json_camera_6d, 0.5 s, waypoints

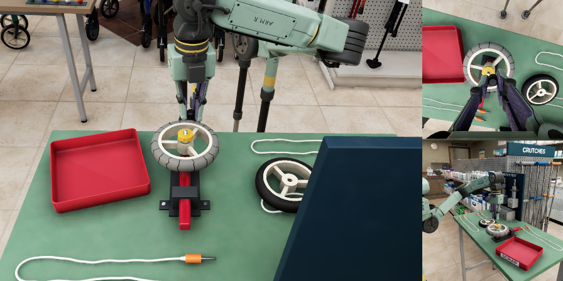R -44 -65 801, -5 74 68, 96 -15 24, 17. Camera 670, 6 -73 -68
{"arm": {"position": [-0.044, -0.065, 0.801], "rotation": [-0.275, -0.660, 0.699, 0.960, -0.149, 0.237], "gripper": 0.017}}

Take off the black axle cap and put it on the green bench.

{"arm": {"position": [0.035, -0.094, 0.856], "rotation": [-0.275, -0.662, 0.697, 0.960, -0.151, 0.236], "gripper": 0.000}}
